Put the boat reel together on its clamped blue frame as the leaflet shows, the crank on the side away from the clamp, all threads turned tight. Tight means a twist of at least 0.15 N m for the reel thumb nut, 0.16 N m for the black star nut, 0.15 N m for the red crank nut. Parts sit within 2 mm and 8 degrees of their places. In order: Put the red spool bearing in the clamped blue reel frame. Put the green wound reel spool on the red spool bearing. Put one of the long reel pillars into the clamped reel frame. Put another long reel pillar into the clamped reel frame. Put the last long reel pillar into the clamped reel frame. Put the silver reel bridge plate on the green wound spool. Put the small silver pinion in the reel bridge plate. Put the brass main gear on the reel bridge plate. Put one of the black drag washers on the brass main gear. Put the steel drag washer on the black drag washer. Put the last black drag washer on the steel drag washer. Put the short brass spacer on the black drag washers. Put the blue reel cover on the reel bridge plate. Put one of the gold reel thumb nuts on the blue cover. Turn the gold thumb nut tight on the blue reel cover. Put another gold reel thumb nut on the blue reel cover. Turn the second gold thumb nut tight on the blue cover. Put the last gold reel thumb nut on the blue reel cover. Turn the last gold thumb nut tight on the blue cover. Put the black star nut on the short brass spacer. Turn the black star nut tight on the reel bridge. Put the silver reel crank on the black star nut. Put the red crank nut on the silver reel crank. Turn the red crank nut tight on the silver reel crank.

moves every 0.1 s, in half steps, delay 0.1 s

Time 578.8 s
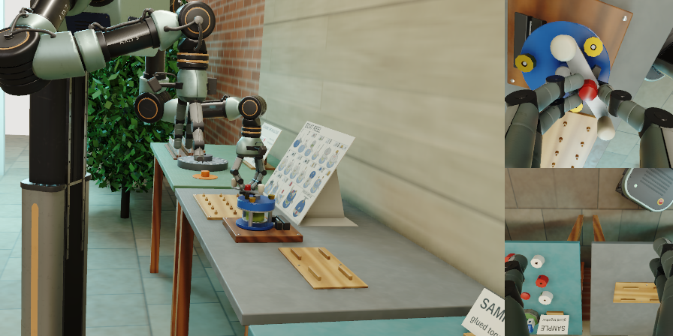C510 R473542534503600500470501595126t500425646i512574647m488574647e397506519 L501591693500600500412500453015t500518645i512487646m488485646e425538714

L498500501500462500500t500499499
L498498501500426500500
L498498501500406500500
L500498500500400500500i500501499
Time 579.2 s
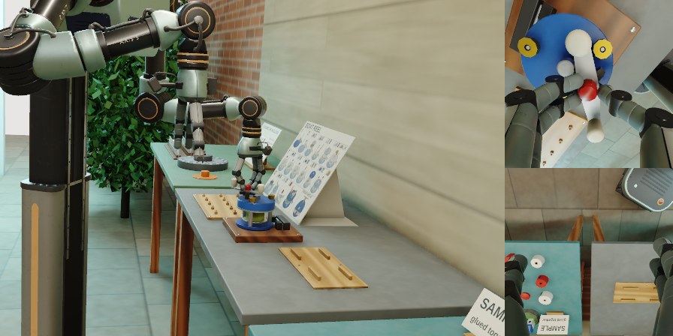C510 R473542534503600500470501595126t500425646i512574647m488574647e397506519 L501591693500600500433500426015t500518644i512486646m488485646e425538713

L500500500500400500500
L500500500500408500500t500503501i500498501m500503500
L498500501499440498500i500497501m500504500
Lt500498500i500501500m500502499
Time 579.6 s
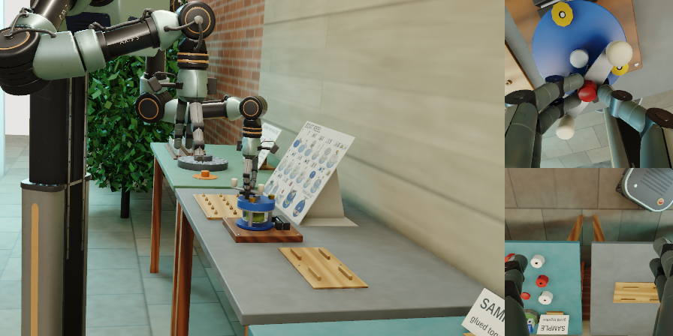C510 R473542534503600500470501595126t500425646i512574647m488574647e397506519 L502591693500600500493500400016t500519644i512486646m488485646e425538713

Lt500488496i500508497m500509496
Lt500480491i500515494m500515493
L500498500500500500500t500483492m500514494
L498498501500506500500t500488495i500509497m500511496
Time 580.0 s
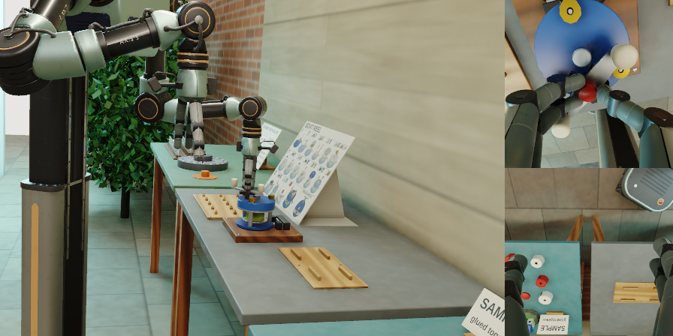C510 R473542534503600500470501595126t500425646i512574647m488574647e397506519 L502591693500600500497500400010t500515644i512488645m488487645e425538713

L498498501500538500500
L498498501500576500500
L497498503500594500500
L497498503500596500500
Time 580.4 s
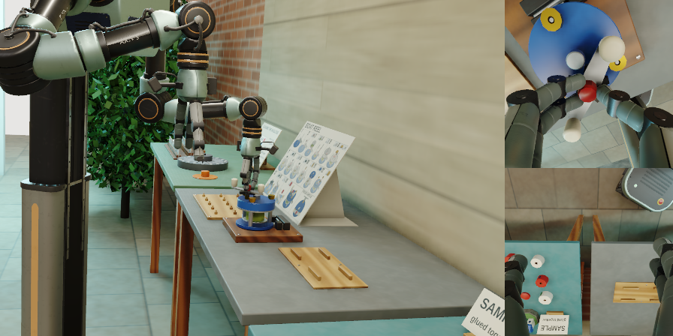C510 R473542534503600500470501595126t500425646i512574647m488574647e397506519 L502591693500600500463500407010t500516644i512489645m488488645e425538713

L497498503500600500500
L497496503500592500500t500485494i500511496m500510497
L498496501500560500500t500483493i500513495m500511496
L498498501t500481491i500515493m500512495
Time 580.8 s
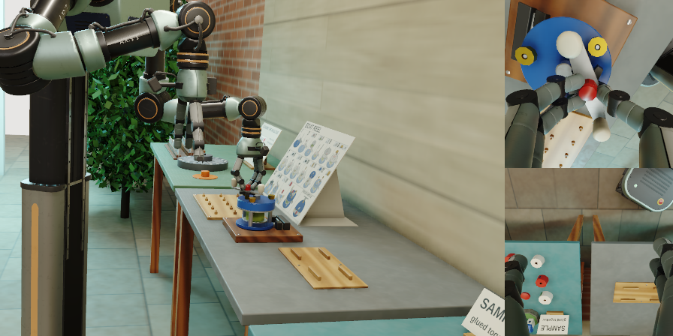C510 R473542534503600500470501595126t500425646i512574647m488574647e397506519 L501591693500600501414500449010t500515644i512487646m488490645e424538713

L500498500i500517493
hold
Lt500486494i500513495m500508497
Lt500495498i500504499m500503499
Lt500501500i500499500m500499500
Lt500502500i500498500m500498500
Lt500502500i500497500m500497500
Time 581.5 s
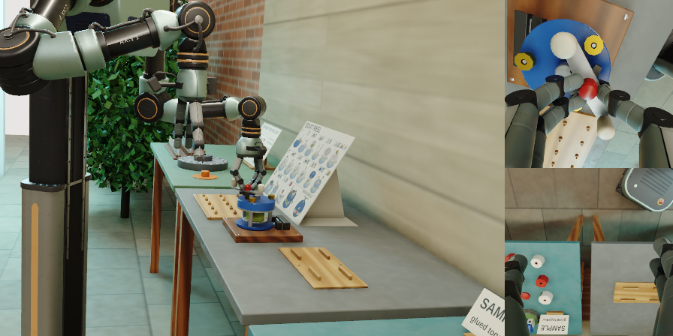C510 R473542534503600500470501595126t500425646i512574647m488574647e397506519 L501591694500600501412500453012t500517644i512486646m488490646e424538714

hold
Lt500501500
hold
L498498501497492500500m500500499
L500498500497452500500
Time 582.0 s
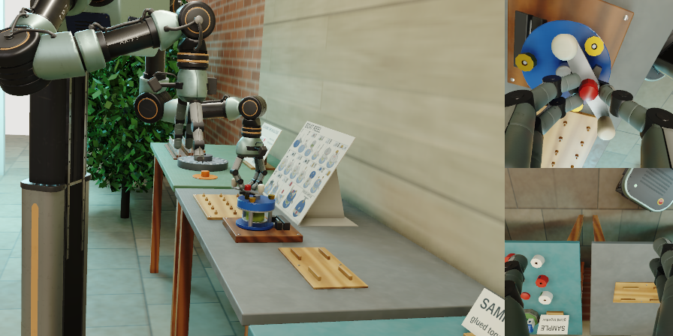C510 R473542534503600500470501595126t500425646i512574647m488574647e397506519 L501591693500600501412500453016t500519644i512484646m488487646e425538713

L502500499500408500500t500499500
L502500499500386500500
L500498500500388500500t500499501i500501501m500497501
L498498501500426500500t500497501i500503501
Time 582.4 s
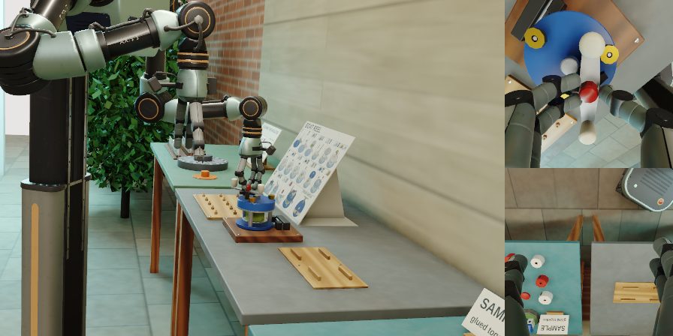C510 R473542534503600500470501595126t500425646i512574647m488574647e397506519 L502591693500600500449500414017t500519644i512484646m488485645e425538713

L498498501500468500500m500498501
L498500501500494500500t500496500i500505500
Lt500501500i500505500
Lt500501500i500505500
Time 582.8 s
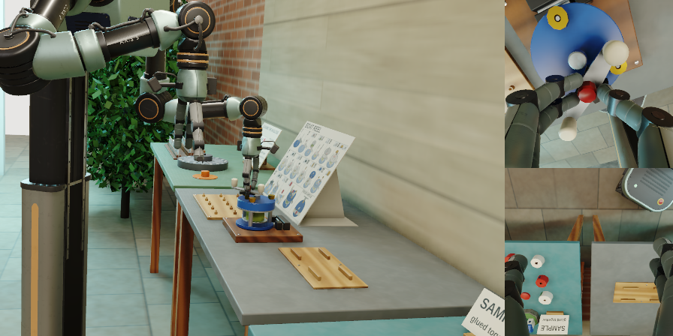C510 R473542534503600500470501595126t500425646i512574647m488574647e397506519 L502591693500600500480500402015t500517646i512486647m488483646e425538713

Li500506500
Li500506500
Li500507499
Lt500491497i500507497m500505499
Lt500483493i500513493m500511496
Lt500476488i500518489m500517493
L497498500500502500500t500478489i500519490
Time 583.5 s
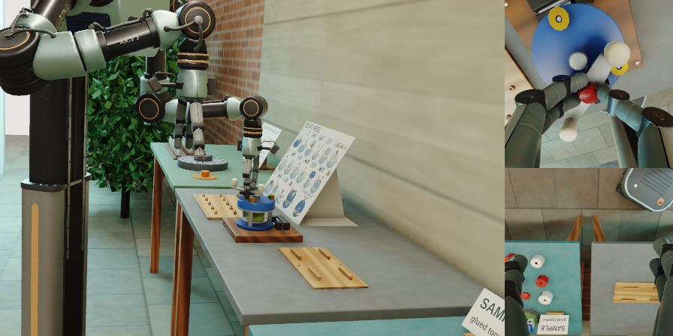C510 R473542534503600500470501595126t500425646i512574647m488574647e397506519 L502591693500600500480500402011t500516645i512491648m488485646e425538713

L497498500500514500500t500480491i500519491m500514495
L500498500500530500500t500478489i500521489m500515494
L499498498497540500500
L499498498497542500500i500521489
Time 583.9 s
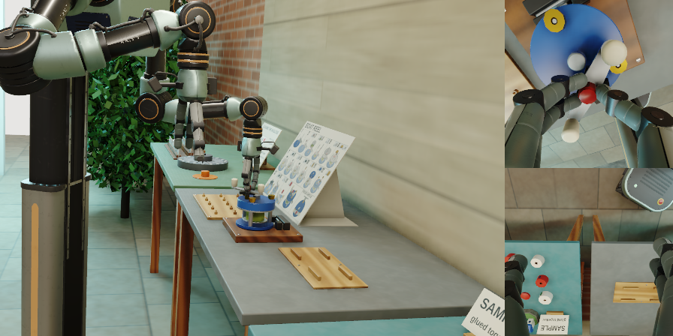C510 R473542534503600500470501595126t500425646i512574647m488574647e397506518 L502591693500600501471501404010t500515645i512490647m488486645e425538713

L497498500498540501500
L497498500500540500500
L496498501500542500500
L496498501498542501500
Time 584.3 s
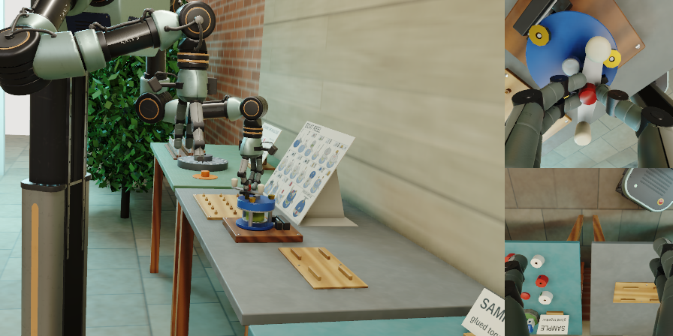C510 R473542534503600500470501595126t500425646i512574647m488574647e397506519 L502591693500600501445501416010t500515645i512489648m488486645e425538712

L494498502498542501500
L494498502498540501500
L496500501498528501500
L498500501498514501500
